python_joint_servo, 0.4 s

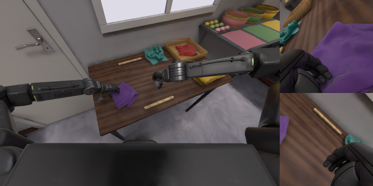R joints 103 45 -118 127 47 -56 79, 461 -100 899, 0 -1 -100, 94 35 -1, 50, tips 13 8 104, 17 71 105, 3 71 105, -10 71 102, -23 72 92. L joints 76 60 -110 110 61 -23 12, 461 174 773, 3 -3 -100, -62 78 -5, 37, tips 12 -9 105, 17 -58 105, 4 -58 105, -10 -57 102, -23 -59 92. Torso joints 681. Base. Head 0 58. Camera 120 0 1336, 53 0 -85, 0 -100 0
right.servo_j([1.799, 0.782, -2.061, 2.222, 0.822, -0.985, 1.376])
right.gripper.move(0.050)
right.move_thumb(0.013, 0.008, 0.104)
right.move_index(0.017, 0.071, 0.105)
right.move_middle(0.003, 0.071, 0.105)
right.move_ring(-0.010, 0.071, 0.102)
right.move_little(-0.023, 0.072, 0.092)
left.servo_j([1.328, 1.042, -1.928, 1.925, 1.071, -0.407, 0.209])
left.gripper.move(0.037)
left.move_thumb(0.012, -0.009, 0.105)
left.move_index(0.017, -0.058, 0.105)
left.move_middle(0.004, -0.058, 0.105)
left.move_ring(-0.010, -0.057, 0.102)
left.move_little(-0.023, -0.059, 0.092)
torso.move(0.681)
base.move(0.000, 0.000, 0.000)
head.move(0.002, 1.011)

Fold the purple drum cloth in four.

right.servo_j([1.799, 0.781, -2.061, 2.219, 0.825, -0.983, 1.374])
right.gripper.move(0.051)
right.move_index(0.018, 0.071, 0.105)
right.move_little(-0.023, 0.072, 0.091)
left.servo_j([1.315, 1.064, -1.936, 1.927, 1.070, -0.369, 0.191])
left.gripper.move(0.013)
left.move_thumb(0.014, -0.030, 0.102)
left.move_index(0.017, -0.048, 0.103)
left.move_middle(0.004, -0.051, 0.104)
left.move_ring(-0.010, -0.050, 0.102)
left.move_little(-0.023, -0.052, 0.092)
head.move(0.003, 1.010)
